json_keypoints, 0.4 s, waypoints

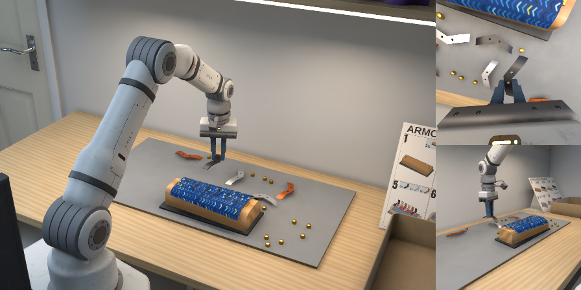R 669 91 89, 0 0 -100, -53 85 0, 17. Camera -480 -769 896, 70 53 -47, 61 -80 1
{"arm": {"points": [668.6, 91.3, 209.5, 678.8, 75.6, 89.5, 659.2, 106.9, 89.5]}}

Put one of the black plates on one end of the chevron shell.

{"arm": {"points": [563.3, 84.1, 233.1, 570.5, 72.1, 113.1, 555.8, 96.1, 113.1]}}
